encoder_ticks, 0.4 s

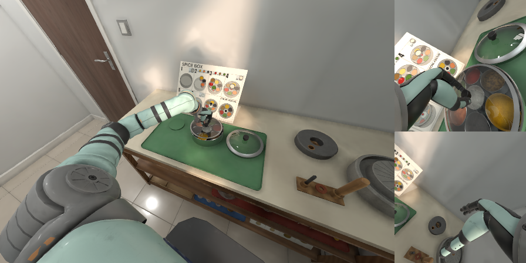R joints 139 58 -90 78 -110 104 -164, 523 -139 537, 0 0 -100, 100 0 0, 81, tips 13 -10 103, 18 89 104, 3 90 105. L joints 40 58 -30 95 79 -71 31, 559 291 87, 0 0 -100, -93 37 0, 8, tips 13 -23 104, 14 -50 106, 6 -38 53. Torso joints 262. Base. Head 32 42. Camera 119 45 569, 56 39 -73, 52 -85 -6
3624,2714,1020,2931,797,3227,178,81,13,-10,103,18,89,104,3,90,105,2502,2709,1708,3133,2947,1235,2403,8,13,-23,104,14,-50,106,6,-38,53,262,0,0,2048,2410,2525

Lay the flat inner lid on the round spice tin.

3624,2714,1021,2932,797,3227,178,81,13,-10,103,18,89,104,3,90,105,2506,2703,1705,3134,2943,1232,2410,0,15,-36,100,15,-38,101,6,-37,53,262,0,0,2048,2410,2524
